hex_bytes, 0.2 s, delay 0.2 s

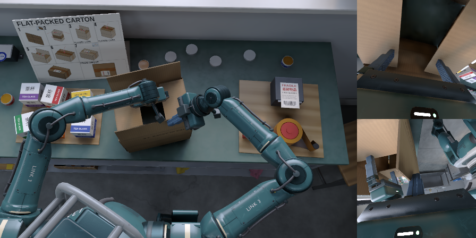R -23 969 296, -66 73 -16, 24 1 -97, 0. L -110 1053 407, -8 97 24, -97 -1 -25, 110. Base. Camera 1265, 0 95 30, 100 0 0

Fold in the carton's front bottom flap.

8CB7448E1800800800FFF800800800800800800000800800800
